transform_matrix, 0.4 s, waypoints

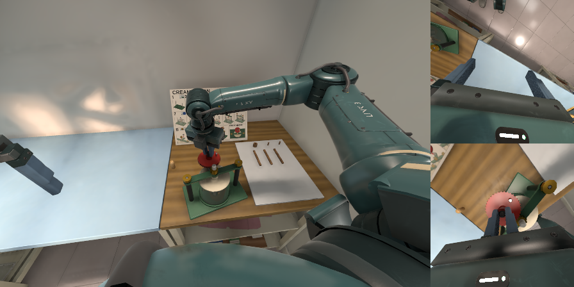R 456 -168 1044, 14 -16 -98, -75 -66 0, 14. L 338 214 1201, 0 0 -100, 0 100 0, 110. Base. Camera 106 -35 1410, 69 -31 -66, -42 -91 0
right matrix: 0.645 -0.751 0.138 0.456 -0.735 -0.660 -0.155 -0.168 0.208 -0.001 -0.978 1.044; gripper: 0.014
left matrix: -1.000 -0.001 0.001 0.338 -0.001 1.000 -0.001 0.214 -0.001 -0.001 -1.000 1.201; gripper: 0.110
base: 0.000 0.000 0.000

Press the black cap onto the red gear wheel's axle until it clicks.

right matrix: 0.634 -0.761 0.139 0.456 -0.743 -0.649 -0.162 -0.168 0.213 0.000 -0.977 1.043; gripper: 0.029
